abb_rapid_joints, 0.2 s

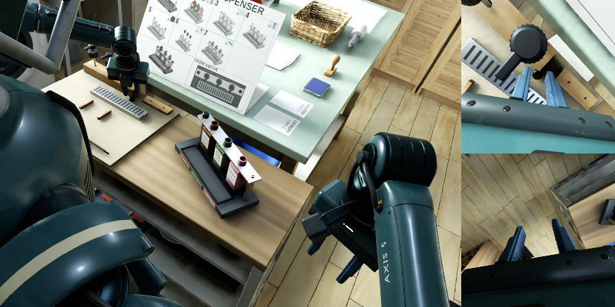R joints 102 76 -80 118 -77 108 -135, 359 -340 1075, 0 0 -100, 1 100 0, 46. L joints 75 67 -93 91 67 -69 -102, 495 439 841, 20 19 -96, 73 -68 1, 25. Torso joints 389. Base. Camera 5 -396 1536, 57 46 -69, 73 -66 16
T_ROB_R: MoveAbsJ [102.0,75.8,-79.7,117.8,-76.5,107.8,-135.2], vmax, fine, tool0;
T_ROB_R: g_MoveTo 45.8;
T_ROB_L: MoveAbsJ [75.0,66.5,-92.7,91.3,67.2,-69.0,-101.8], vmax, fine, tool0;
T_ROB_L: g_MoveTo 24.9;
Set_torso [388.9];
Set_base [0.0,0.0,0.0];

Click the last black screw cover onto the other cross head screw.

T_ROB_L: MoveAbsJ [75.6,66.0,-94.9,90.6,67.3,-67.3,-101.5], vmax, fine, tool0;
